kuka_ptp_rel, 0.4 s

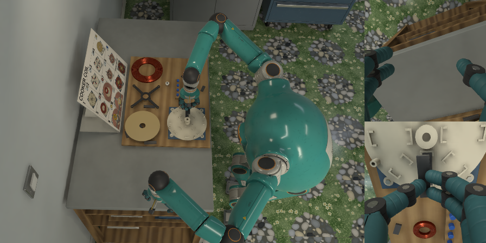R joints 123 69 -87 122 102 -80 71, 422 -136 90, -1 1 -100, 99 13 -1, 0, tips 0 -8 144, 12 8 146, -12 8 146. L joints 103 96 -64 105 -76 95 21, 475 374 151, 0 0 -100, 97 -26 0, 77, tips 0 48 146, 12 -46 147, -12 -46 147. Torso joints 382. Base. Camera 383 821 1552, 3 -51 -86, -99 -14 4

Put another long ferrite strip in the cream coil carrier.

R: PTP_REL {A1 2.14, A2 -15.14, A3 -1.62, A4 -5.46, A5 -1.58, A6 2.54, A7 9.68}
L: PTP_REL {A1 0.48, A2 0.09, A3 0.30, A4 0.04, A5 0.15, A6 0.49, A7 0.16}
L: GRIP(77.1)
SET_torso({t1 -2.5})
